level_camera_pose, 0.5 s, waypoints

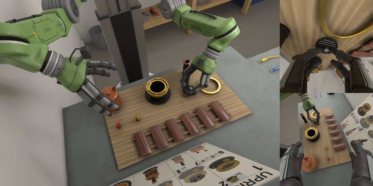R -136 360 279, 61 78 9, 14 0 -99, 126, tips 18 -74 147, 18 74 147, -18 74 147, -18 -74 147. L 145 574 416, -47 79 -38, 58 -5 -82, 24, tips 18 20 146, 18 -20 147, -18 -20 147, -18 20 147. Base. Camera 620, -11 81 57, 99 13 0
R466590320561578509514500401126t500500500i500500500m500500500r500500500 L536643354453579462558495418024t500500500i500500500m500500500r500500500 B500500500

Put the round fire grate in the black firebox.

L536644354453579461558495419018t500496500i500505500m500505500r500495500
